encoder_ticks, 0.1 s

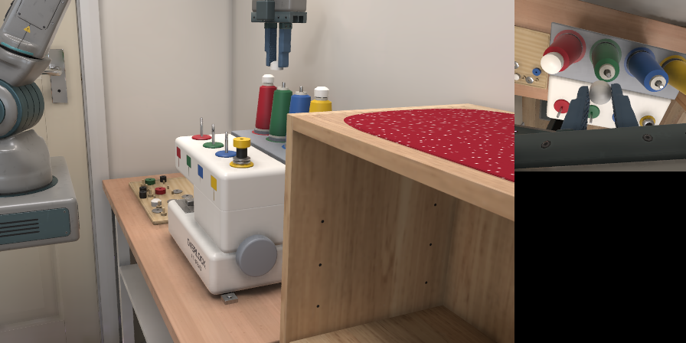R joints 27 23 16 79 -6 80 -29, 568 -147 1087, 0 0 -100, 31 -95 0, 25. Torso joints 449. Camera 114 -1116 1160, 38 88 -27, 92 -39 2
2360,2304,2233,2943,1975,2953,1715,25,449

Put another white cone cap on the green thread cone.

2359,2330,2225,2924,1972,2946,1713,0,449
